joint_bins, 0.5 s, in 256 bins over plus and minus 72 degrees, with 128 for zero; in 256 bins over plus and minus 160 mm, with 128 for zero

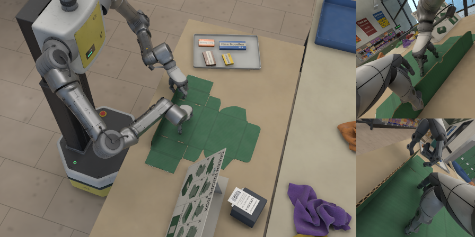R joints 49 36 -72 99 70 -45 -25, 555 -14 13, 5 1 -100, 1 100 1, 77, tips 8 -14 131, 16 112 134, 6 47 80, -10 44 71. L joints 6 31 -45 126 4 -60 37, 491 92 67, 15 -20 -97, -89 40 -22, 33, tips 14 -16 122, 16 -83 124, 7 -47 80, -11 -43 72. Torso joints 801. Base. Camera 905 -1062 1713, -19 52 -83, 94 35 1

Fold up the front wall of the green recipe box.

128 128 128 128 128 128 128 153 128 128 128 128 130 127 128 128 128 128 128 128 129 116 132 113 112 123 139 43 128 127 128 128 128 128 128 128 128 128 128 128 129 128 128 128
